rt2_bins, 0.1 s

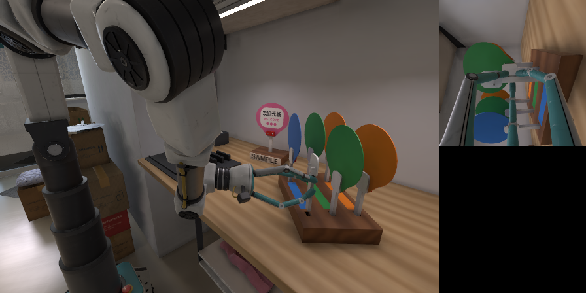R 465 -585 954, 71 -70 -8, 31 41 -86, 21, tips 0 -16 199, 14 7 199, -16 9 200. Base. Camera 5 -786 1209, 61 73 -31, 76 -65 -4

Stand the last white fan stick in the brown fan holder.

0 128 128 126 128 128 128 228 128 128 128 128 128 128 128 128 128 128 128 128
